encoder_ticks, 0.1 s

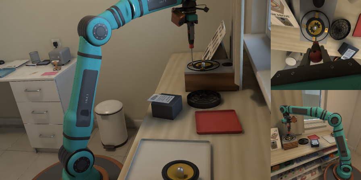R joints -50 16 71 0 93 -154, 545 585 293, 0 0 -100, 41 -91 0, 31. Camera 740 -870 641, -33 86 -39, 94 30 -13
1474,2234,2853,2047,3102,301,31

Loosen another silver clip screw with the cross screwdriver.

1468,2246,2837,2047,3107,308,22
